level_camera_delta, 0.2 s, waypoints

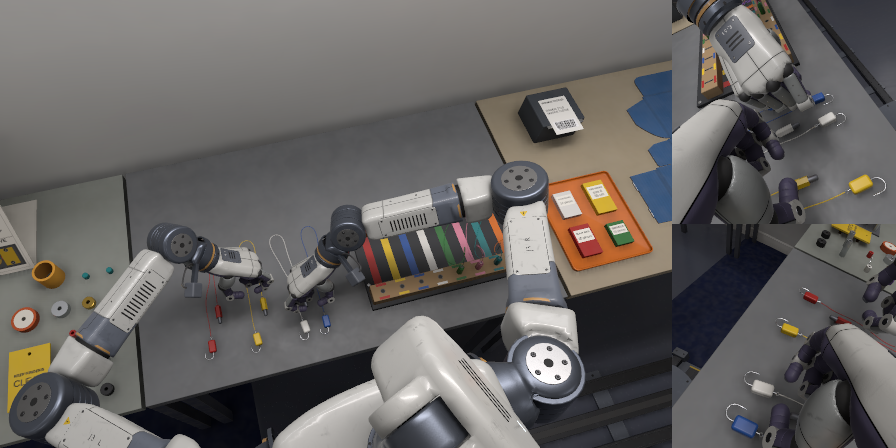R -46 1068 338, 12 95 -30, -95 3 -30, 12, tips 17 28 106, 17 66 107, 6 43 74, -10 40 66, -21 39 60. L -179 1030 355, 6 96 -28, -95 -3 -31, 9, tips 18 -30 107, 17 -65 108, 7 -43 74, -10 -40 65, -22 -39 59. Base. Camera 1936, 0 89 45, 100 0 0

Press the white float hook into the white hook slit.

R496514493497498501501t499500500i500500500m499500500r500500500l500500500 L492502501497500500501t499501500i500499500m500500499r500500500l501501500 B500500500
